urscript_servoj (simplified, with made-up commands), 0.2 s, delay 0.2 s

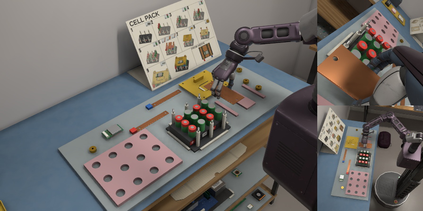R joints 96 50 -106 94 128 -59 -66, 474 -133 976, 0 1 -100, -11 99 1, 54, tips 13 6 105, 20 72 106, 5 72 105, -8 35 47, -18 34 43. Torso joints 677. Base. Camera -198 542 1708, 66 -39 -65, -54 -84 -4
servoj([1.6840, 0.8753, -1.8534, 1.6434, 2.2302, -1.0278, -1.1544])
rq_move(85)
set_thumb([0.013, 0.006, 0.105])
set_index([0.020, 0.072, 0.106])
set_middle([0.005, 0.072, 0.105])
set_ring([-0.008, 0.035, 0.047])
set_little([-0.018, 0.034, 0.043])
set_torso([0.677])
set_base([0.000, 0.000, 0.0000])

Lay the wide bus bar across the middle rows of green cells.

servoj([1.7446, 0.6741, -1.8939, 1.7330, 2.1846, -0.8565, -0.8988])
rq_move(132)
set_thumb([0.013, 0.015, 0.104])
set_index([0.020, 0.069, 0.106])
set_middle([0.005, 0.068, 0.105])
